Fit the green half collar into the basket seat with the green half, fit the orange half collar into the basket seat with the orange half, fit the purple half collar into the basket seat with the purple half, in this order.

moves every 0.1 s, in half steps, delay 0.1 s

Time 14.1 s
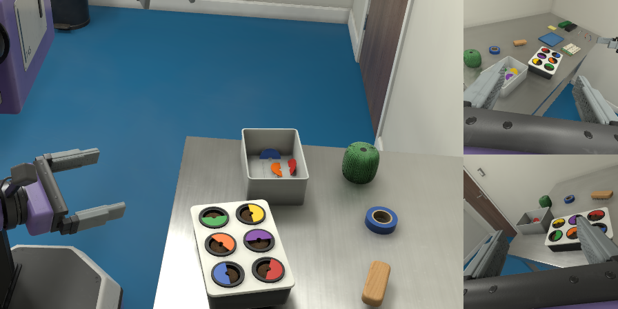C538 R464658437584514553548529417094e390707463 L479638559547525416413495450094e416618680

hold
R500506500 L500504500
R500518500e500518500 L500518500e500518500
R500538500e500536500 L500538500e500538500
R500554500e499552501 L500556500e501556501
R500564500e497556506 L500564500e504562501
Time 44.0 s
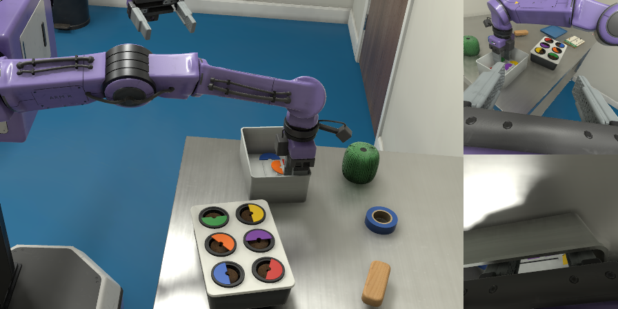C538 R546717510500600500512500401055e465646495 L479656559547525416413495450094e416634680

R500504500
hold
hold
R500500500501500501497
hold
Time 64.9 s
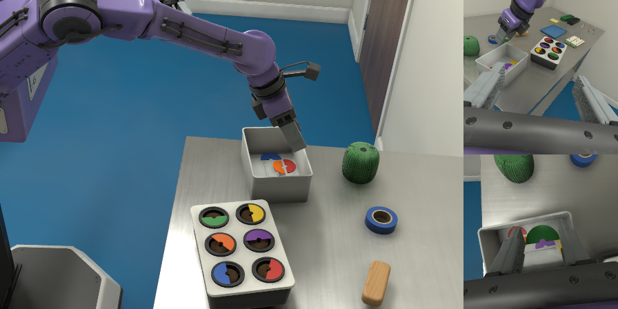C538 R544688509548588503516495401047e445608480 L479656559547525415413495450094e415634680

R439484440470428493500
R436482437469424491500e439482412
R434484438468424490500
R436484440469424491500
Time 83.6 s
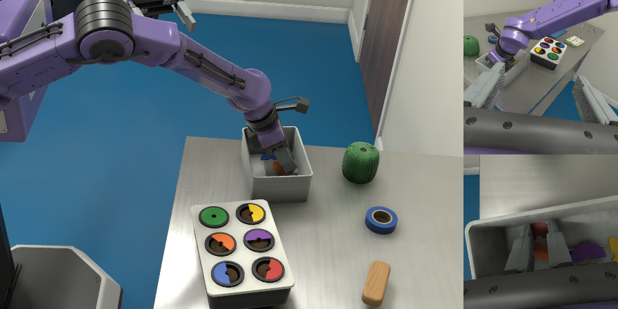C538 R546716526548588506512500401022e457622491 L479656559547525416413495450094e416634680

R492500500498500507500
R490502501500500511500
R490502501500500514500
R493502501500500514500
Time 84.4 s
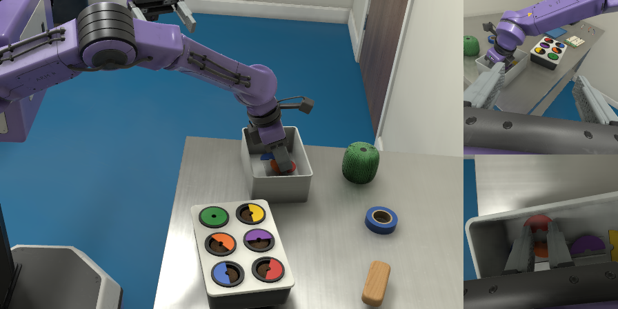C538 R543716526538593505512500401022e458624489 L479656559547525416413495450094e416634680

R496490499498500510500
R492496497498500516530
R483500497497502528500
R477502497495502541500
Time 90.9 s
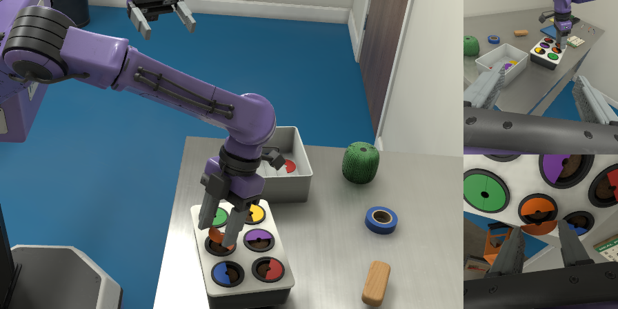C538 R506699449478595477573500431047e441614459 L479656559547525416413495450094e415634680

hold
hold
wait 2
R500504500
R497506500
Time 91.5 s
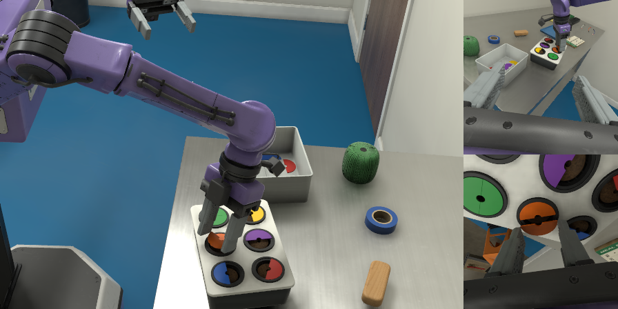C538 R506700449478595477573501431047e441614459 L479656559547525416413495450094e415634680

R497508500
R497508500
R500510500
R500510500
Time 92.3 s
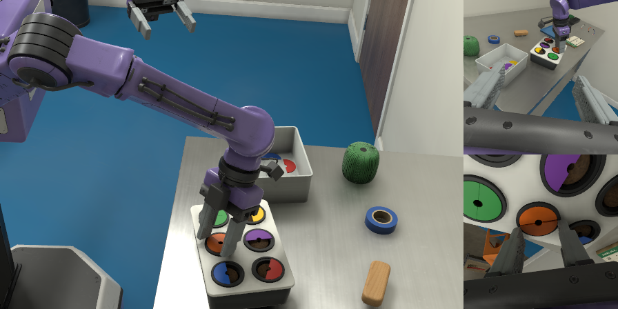C538 R505702449478595477573500431047e441615458 L479656559547525416413495450094e415634680

hold
hold
hold
hold
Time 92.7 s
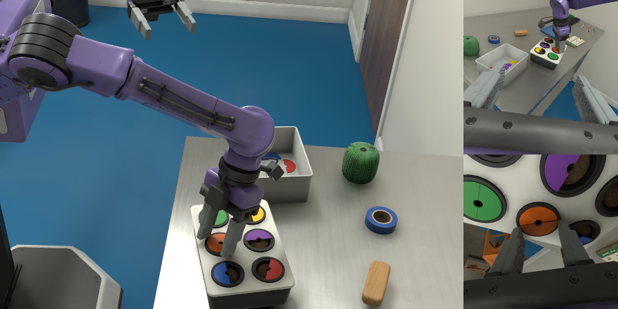C538 R505702449478595477573500431047e441615458 L479656559547525416413495450094e415634680

hold
R500500500500500500507
hold
hold
hold
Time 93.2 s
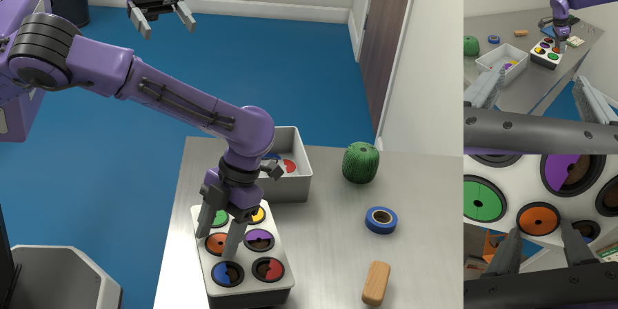C538 R505702449478595477573500431054e441615458 L479656559547525416413495450094e415634680

R500498500
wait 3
R499498499500500500462
R497496497
R496496496
R494498494
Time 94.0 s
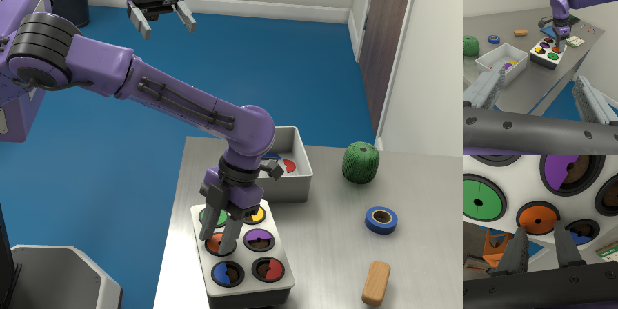C538 R505702449478595477573500431021e441615458 L479656559547525416413495450094e415634680

R494504494
R496508496
hold
hold
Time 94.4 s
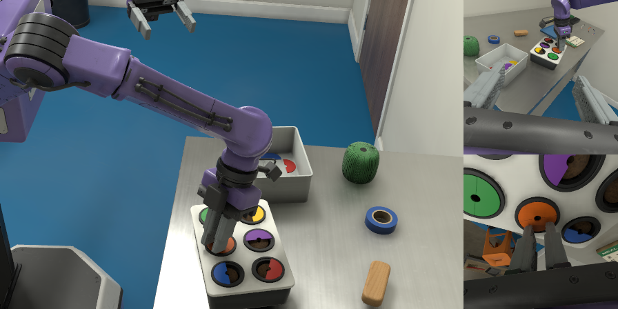C538 R504702448478595477573501431016e440615457 L479656559547525416413495450094e415634680

hold
R500488500
R501472501
R507444510500504494500
R512428524500508489536
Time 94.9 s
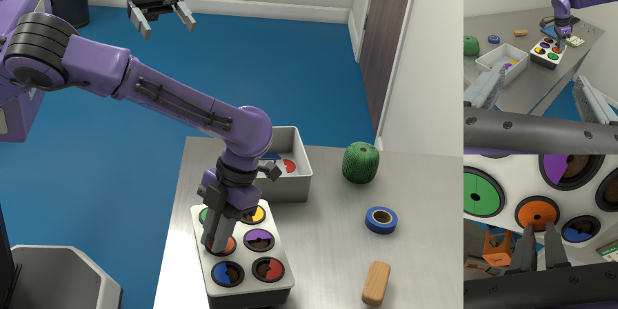C538 R504701448478595477573501431016e440614457 L479656559547525416413495450094e415634680

R530434557503518475500
R550454588508528462500
R565474613513536451500e489484508
R572482623515540446500
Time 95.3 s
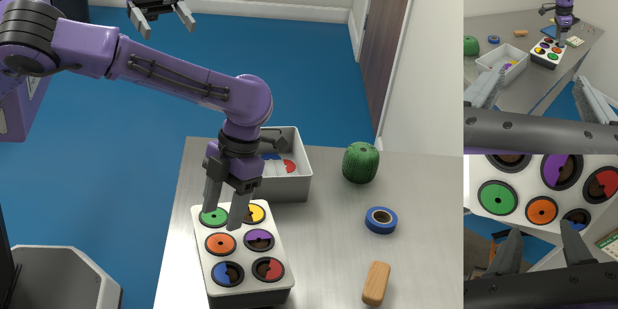C538 R509690456488597480566493425052e437610459 L478656559547525416413495450094e415634680

R575486628518542449500
R576490630522542456500
R575498631524540468500
R576504630524536476500
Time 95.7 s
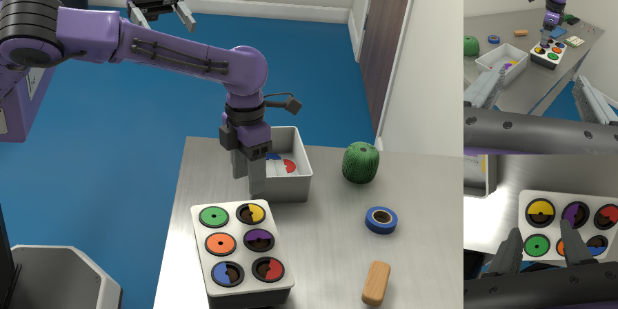C538 R521687477513599489542484411052e437608462 L478656559547525416413495450094e415634680

R576508630524534485500e556524563
R573510624524532488500
R561508603521528490500
R541506574516520493500
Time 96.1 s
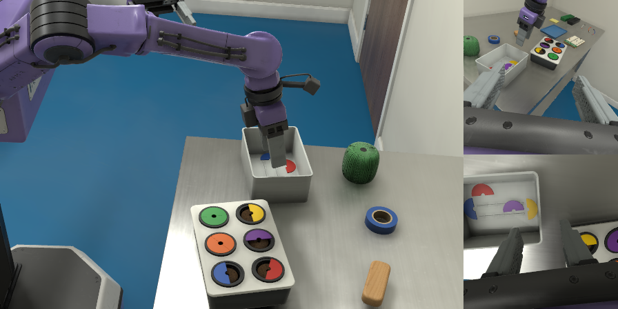C538 R534688499522597498521494402052e446612472 L479656559547525416413495450094e416634680

R524502541
R510502516504504496500
hold
hold
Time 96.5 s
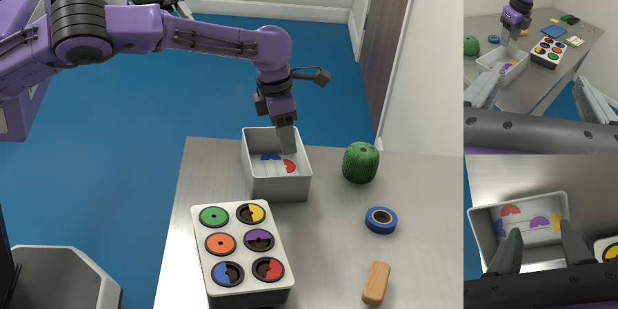C538 R540689509525597503512500401052e450615477 L479656559547525416413495450094e415634680

R500500500500500500500
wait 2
R500510500
R499522501
R499544501
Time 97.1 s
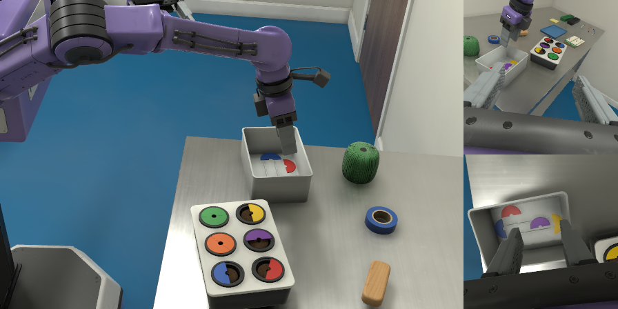C538 R540689509526597503512500401052e450615477 L479656559547525416413495450094e415634680

R501562501
R500574500
R501578499
R500570497
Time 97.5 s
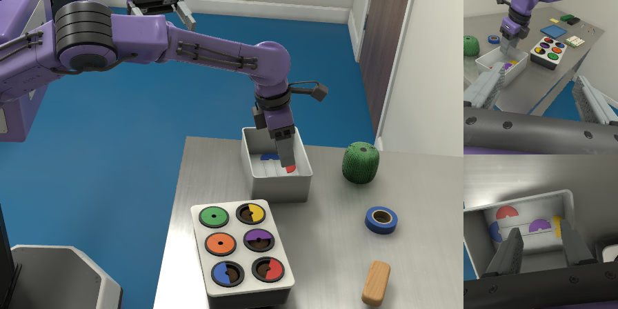C538 R540698509525597503512500401052e453619476 L479656559547525416413495450094e415634680

R500562494e514522503
R500544494
R499528496
R500514494
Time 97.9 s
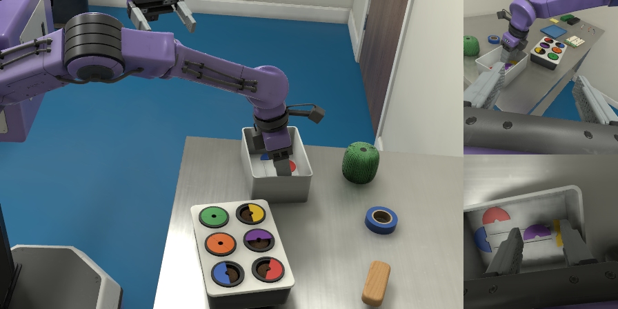C538 R540710508526597503512500401052e455623477 L479656559547525416413495450094e416634680

R500508492
R502502490
R502500490
R502500490
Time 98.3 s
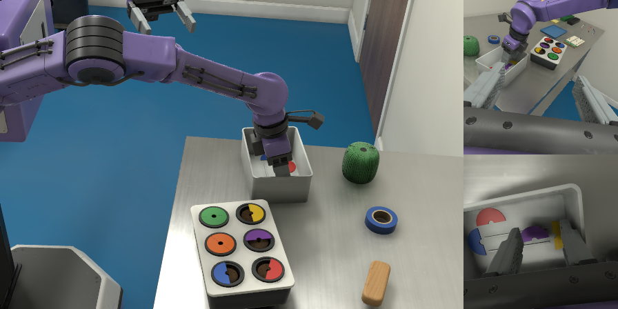C538 R540712507526597503512500401052e456624476 L479656559547525416413495450094e416634680

R500500492
R500500494
hold
R500500500
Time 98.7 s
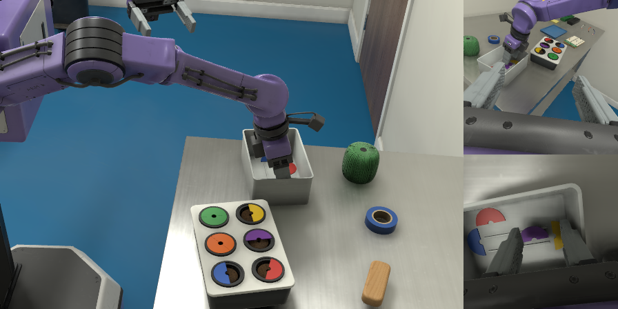C538 R540712506526597503512500401052e455624475 L479656559547525416413495450094e415634680

R500502506500498500472
R498506513500496500500
R498510518500494500500
R497514520500494500500
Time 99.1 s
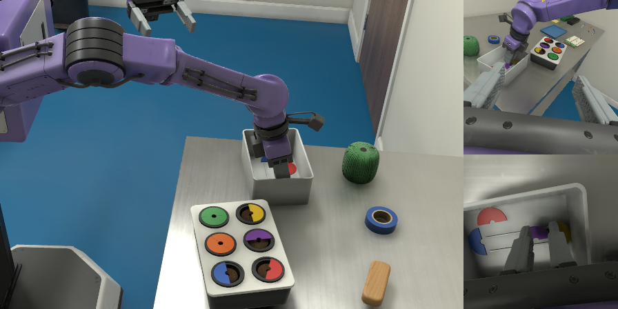C538 R540712507526597503513500401024e456624475 L479656559547525416413495450094e416634680

R498514516500494500500
R498512510
R499508504
hold
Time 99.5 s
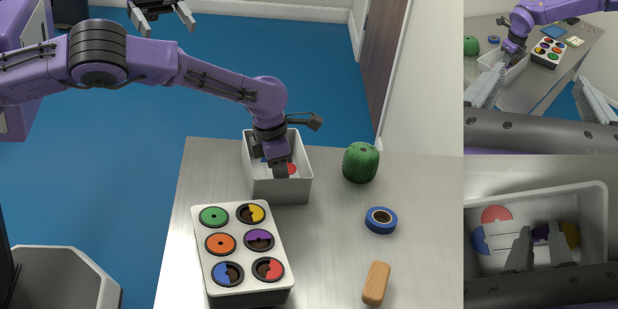C538 R540714509525597504516500401024e456625476 L479656559547525416413495450094e416634680

R500502500
hold
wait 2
R500504500
R500508500
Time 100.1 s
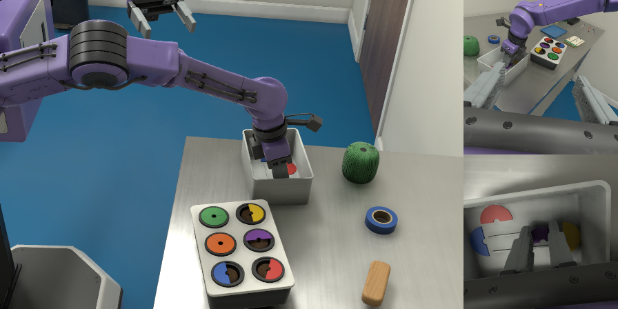C538 R540715509526597504516500401024e457626477 L479656559547525416413495450094e416634680

R500510500
R500510500
hold
hold
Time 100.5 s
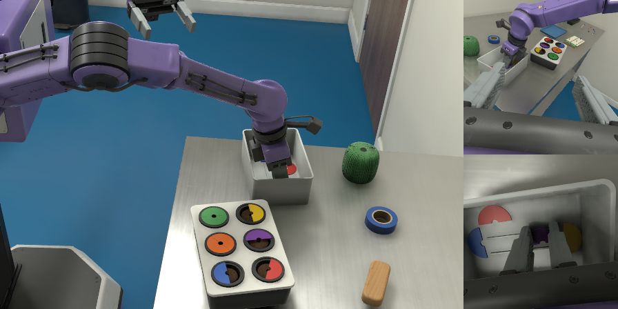C538 R540716509526597504516500401024e457626477 L479656559547525416413495450094e416634680

R497504503500502500500
R497504506500504500500
R497504508500506500500
R498504510
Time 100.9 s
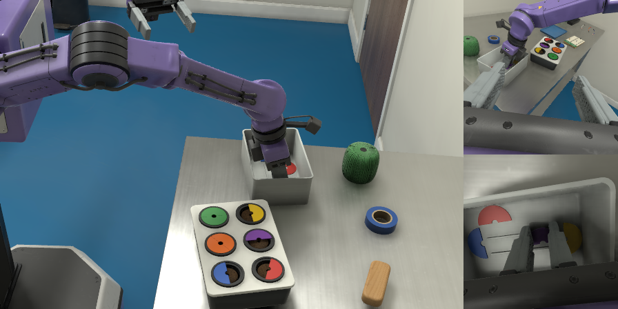C538 R540716510526597504515500401024e457626477 L478656559547525416413495450094e416634680

R498504510501504501500
R500504508501504501500
hold
R500502503
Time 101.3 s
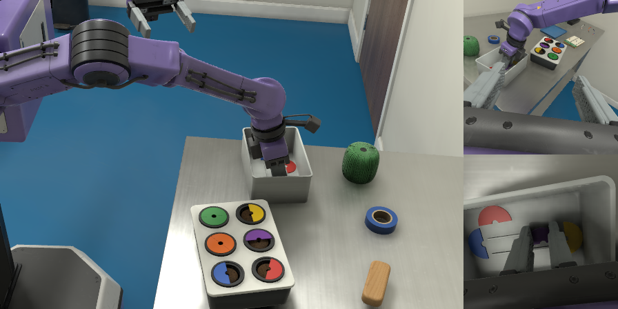C538 R540716511526597503512500401024e457626478 L478656559547525416413495450094e416634680

R500498503
R499494501
R497492500
R496492499500500500528
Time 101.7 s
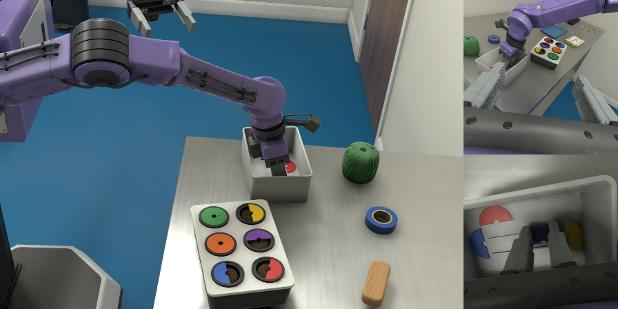C538 R540716512525597503512500401024e457626478 L479656559547525416413495450094e415634680

hold
R499498499
hold
hold
hold
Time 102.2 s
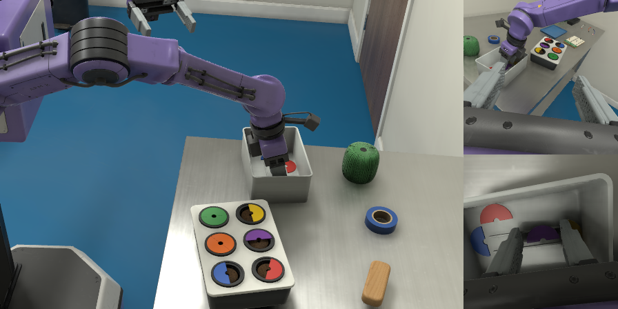C538 R539715511525597503512500401052e457625478 L479656559547525416413495450094e415634680

R500502500499500499472
R503502500
R503504500
R501504499
R500506500
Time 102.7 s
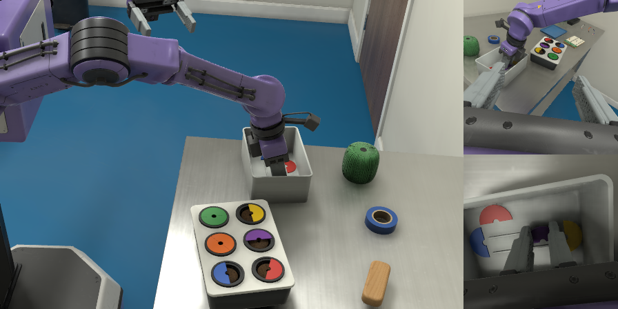C538 R539716511526597503512500401024e457625478 L479656559547525416413495450094e416634680

hold
R500504500
hold
hold
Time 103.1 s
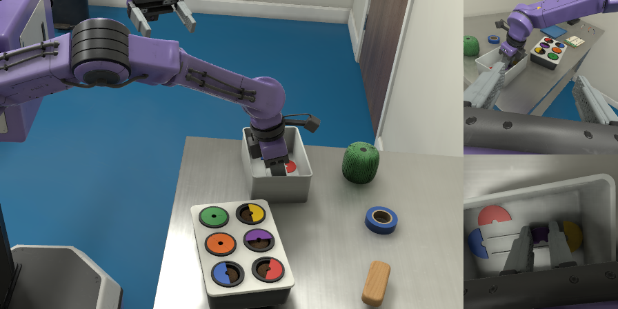C538 R539716511526597503512500401024e457626478 L479656559547525416413495450094e416634680

R500502503
R499502504
R498500507
R500500508
R500502508
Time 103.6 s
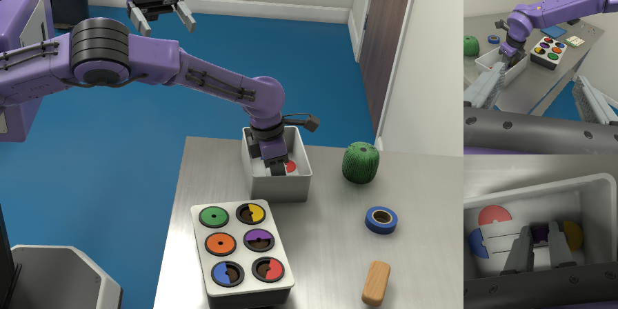C538 R539716512526597503512500401024e457626478 L479656559547525416413495450094e416634680

R500502508
hold
hold
hold
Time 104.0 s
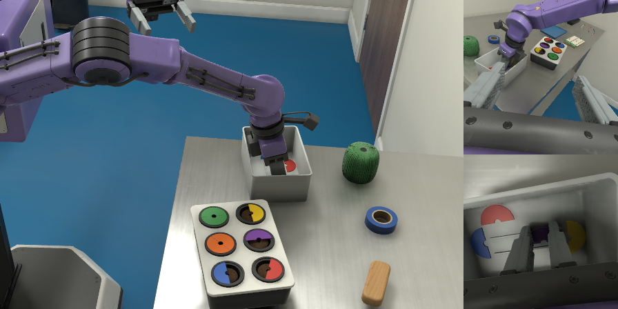C538 R539716513526597503512499401024e457626479 L479656559547525416413495450094e416634680

R500500503
hold
R498500507
R500500508
R498500510
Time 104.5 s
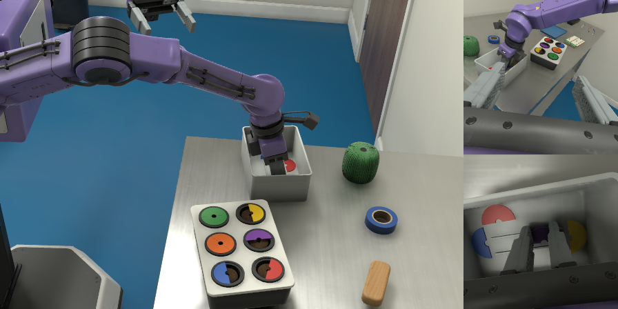C538 R539716514526597503512499401024e457626480 L479656559547525416413495450094e415634680

R498500510
hold
hold
R501496501
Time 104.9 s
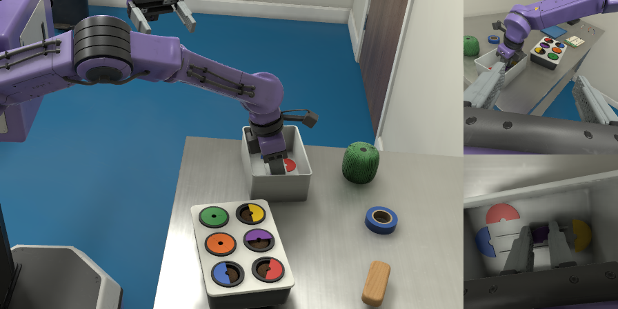C538 R539716515526597503512499401024e458626480 L479656559547525416413495450094e415634680

R500492500
R500492497
R497494494500498500528
hold
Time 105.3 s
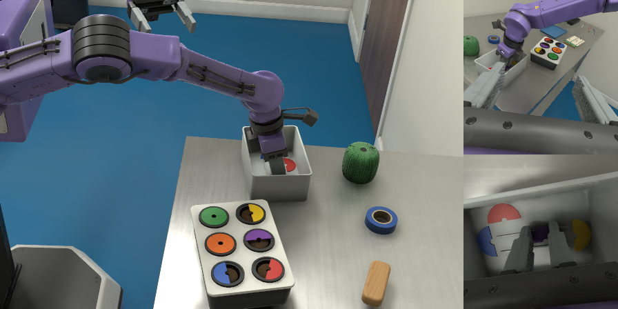C538 R539715515526597503512499401024e457625480 L479656559547525416413495450094e416634680

hold
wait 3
R500504497501504501500
R500508494501506501500
R500510494500506500500
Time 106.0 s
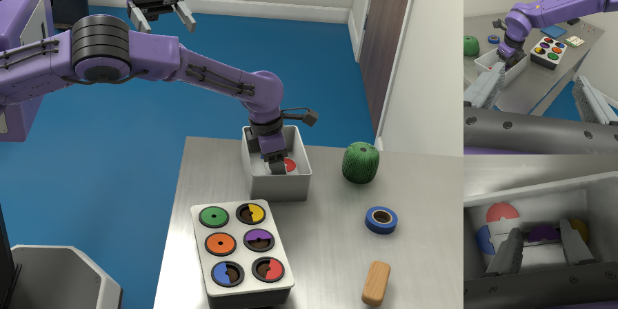C538 R539715515526597503513500401052e457625480 L479656559547525416413495450094e416634680

R500508497
R500508500
R500506500
R500506500
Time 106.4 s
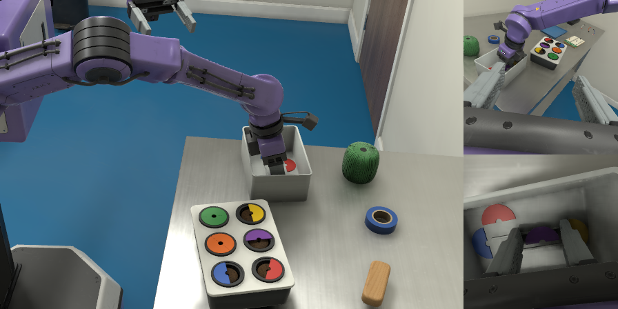C538 R539717514526597502510500400052e457626480 L479656559547525416413495450094e416634680

hold
hold
R500504500
R500502500500500500497
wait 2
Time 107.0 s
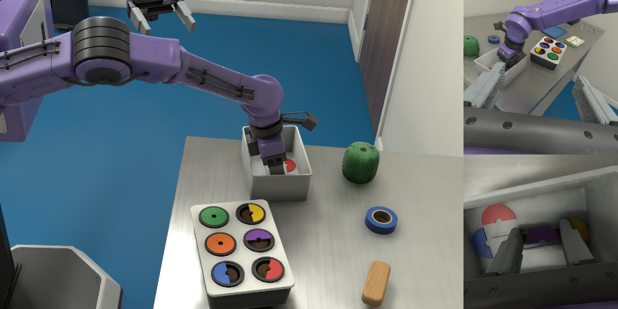C538 R539717514526597503510500400051e457626480 L478656559547525416413495450094e416634680

R500502500500500500497
hold
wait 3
R500498500
R500478500e493486504
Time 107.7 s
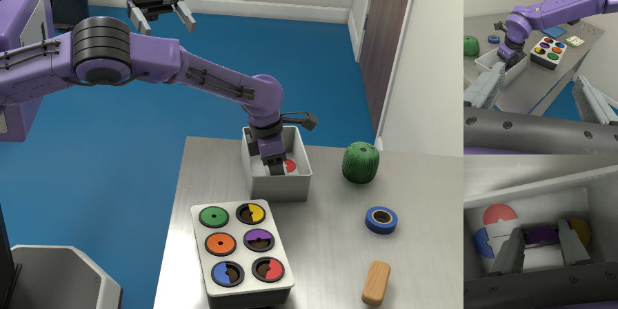C538 R539717514526597503510500400047e457626480 L479656559547525416413495450094e415634680

R500458500
R500458500
hold
hold
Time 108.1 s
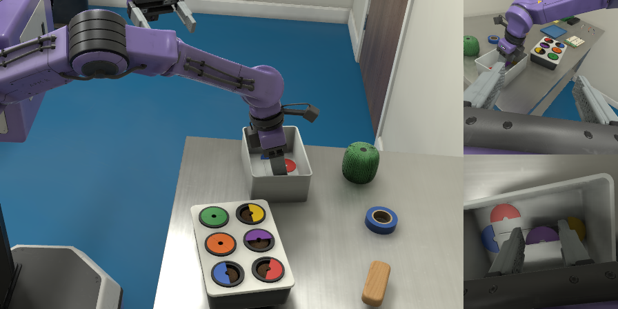C538 R539711514526596503510500400047e456623480 L479656559547525416413495450094e415634680

hold
hold
hold
R500498494
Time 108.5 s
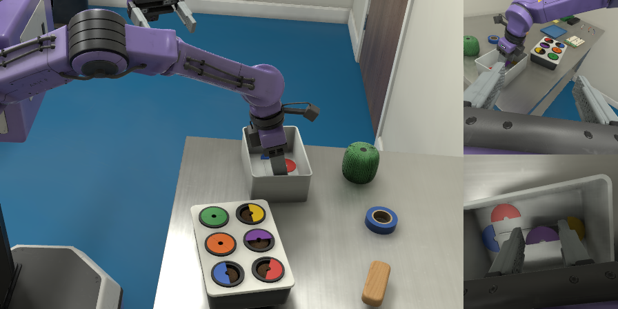C538 R539711514526597503510500400047e456623480 L479656559547525416413495450094e415634680

R503500489
R506500477
R507502470
R507500470
